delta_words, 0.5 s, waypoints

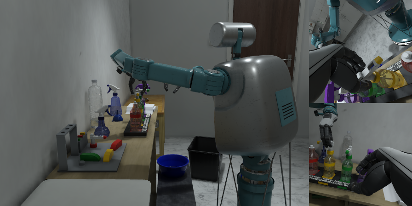R 97 275 1654, -42 77 -48, -91 -35 24, 32, tips 15 24 124, 21 70 125, 4 71 125. L -100 257 1495, -8 97 22, -98 -4 -18, 37, tips 15 -21 125, 24 -73 126, 6 -73 126. Base. Camera 1225, 0 21 98, 100 2 0

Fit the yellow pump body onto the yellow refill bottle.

R right 0 tipaway 0t500500500i500500500m500500500 L up 25 away 2 ccw 24 open 1t500501500i500500500m501500500 B500500500
